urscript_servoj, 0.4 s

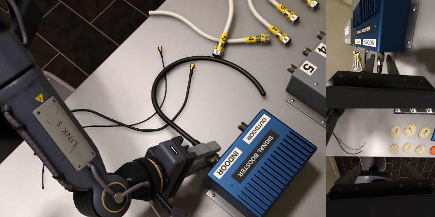R joints -40 6 -20 96 -17 86 23, 375 -178 302, 0 0 -100, 0 -100 0, 110. L joints -35 77 -28 62 -54 66 41, 643 145 43, 34 76 -55, -6 -57 -82, 30. Torso joints 527. Camera 753 -34 780, -29 26 -92, 81 58 -9
servoj([-0.6953, 0.0994, -0.3408, 1.6840, -0.2963, 1.4925, 0.3958]) # right
rq_move(0) # right
servoj([-0.6023, 1.3501, -0.4845, 1.0901, -0.9438, 1.1434, 0.7220]) # left
rq_move(185) # left
set_torso([0.527])

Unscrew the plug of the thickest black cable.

servoj([-0.6945, 0.0997, -0.3413, 1.6856, -0.2956, 1.4900, 0.3950]) # right
servoj([-0.6126, 1.3957, -0.5024, 1.0655, -0.9728, 1.1849, 0.7380]) # left
rq_move(255) # left
